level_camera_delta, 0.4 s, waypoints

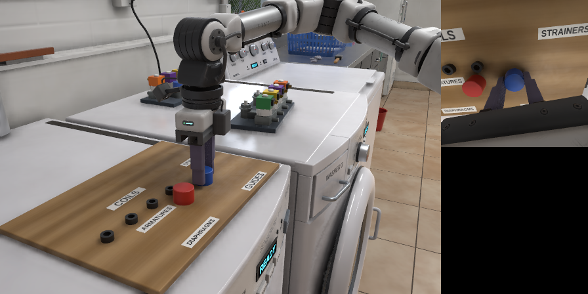R -29 288 620, 1 100 0, 34 0 94, 33. Base. Camera 317, 0 36 93, 100 0 0

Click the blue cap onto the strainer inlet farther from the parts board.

R503457513500500500488 B500500500
